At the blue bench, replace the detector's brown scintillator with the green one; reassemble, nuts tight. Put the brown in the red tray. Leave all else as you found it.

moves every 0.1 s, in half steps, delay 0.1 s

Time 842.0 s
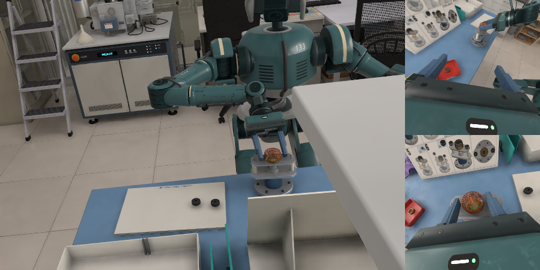C529 R532651485511554416401500487058e452621546 L612629511420547462459504591110e672658581

R494452500503498503500
R475442493510490515500
R444460485523478533500
R422482481532468543479
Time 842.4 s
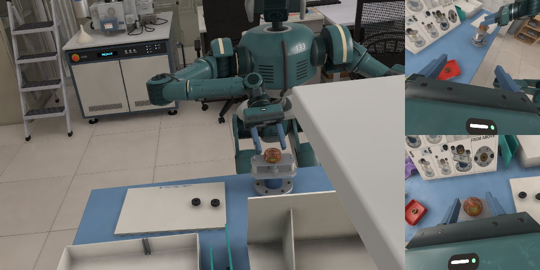C529 R530643484511557419401496484058e451617547 L612629511420547462459504591110e672658581

R415496481537460545500
R415508481537456542500
R415522481540454540500
R415540481539452535500
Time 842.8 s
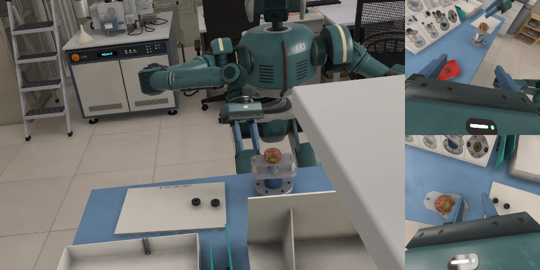C529 R513641480508579439414474456037e445611553 L612629511420547462459504591110e672658581

R415554481539448532500
R413564483538446528500
R416566483538446525500
R419564483538448520500
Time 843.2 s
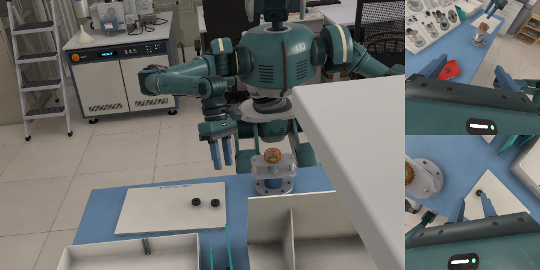C529 R494652476505594467443475422037e445612553 L612629511420547462459504591110e672658581

R423560485537448515500
R433550487530456511500
R451538490521468506500
R471522494513480502500
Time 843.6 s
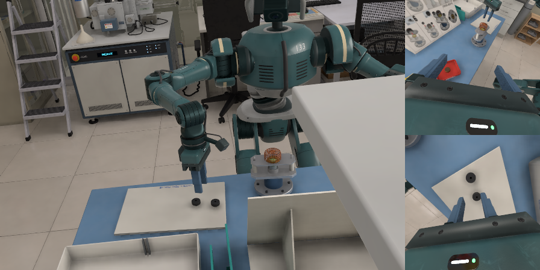C529 R478664473501600494477495403037e451615547 L612629511420547462459504591110e672658581

hold
hold
hold
hold
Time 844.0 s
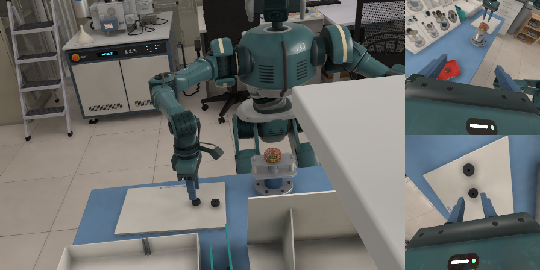C529 R475667473501600500485500401037e454617545 L612629511420547462459504591110e672658581

hold
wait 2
R500524497500500503497
R500544497500500503497
R500546497
